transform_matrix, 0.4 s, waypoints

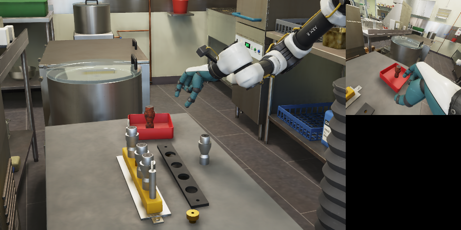R 342 -514 156, 39 -24 -89, -16 -97 19, 35, tips 15 12 125, 15 81 125, 7 43 74, -10 40 66, -21 39 59. Base. Camera 1088 447 538, -56 -76 -34, -81 59 0
matrix: 0.904 -0.164 0.395 0.342 -0.070 -0.968 -0.240 -0.514 0.421 0.190 -0.887 0.156; gripper: 0.035; thumb: 0.015 0.012 0.125; index: 0.015 0.081 0.125; middle: 0.007 0.043 0.074; ring: -0.010 0.040 0.066; little: -0.021 0.039 0.059
base: 0.000 0.000 0.000

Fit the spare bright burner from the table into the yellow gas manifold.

matrix: 0.948 0.248 0.197 0.358 0.266 -0.961 -0.070 -0.427 0.172 0.118 -0.978 0.133; ring: -0.010 0.041 0.066
